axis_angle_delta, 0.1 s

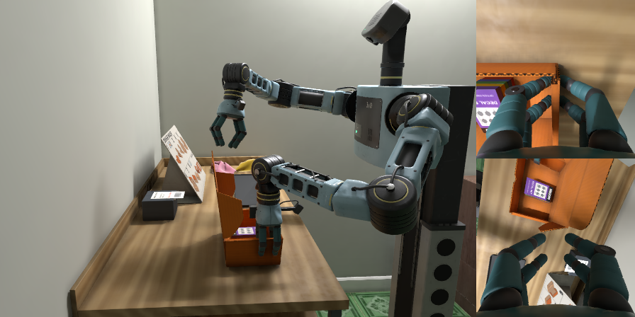R 545 -36 291, 15 22 -96, 92 32 21, 27, tips 19 -22 131, 19 21 131, -19 21 131, -19 -21 131. L 441 205 45, 0 0 -100, -4 100 0, 3, tips 19 9 130, 19 -10 130, -19 -9 131, -19 10 130. Base. Camera 547 1083 490, -3 -98 -22, -100 3 -1

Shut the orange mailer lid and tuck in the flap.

right position: 2.0 3.9 2.3; rotation: -0.43 -0.07 -0.90 12.8; gripper: 2.8; thumb: 0.0 0.0 0.0; index: 0.0 0.1 0.0; middle: 0.0 0.0 0.0; ring: 0.0 -0.1 0.0
left position: 0.0 0.0 -0.2; rotation: -0.07 0.50 -0.87 0.3; gripper: 0.0; thumb: 0.0 -2.2 -1.2; index: 0.0 3.4 -2.3; middle: 0.0 3.4 -2.3; ring: 0.0 -3.3 -2.2
base: 0.0 0.0 0.0
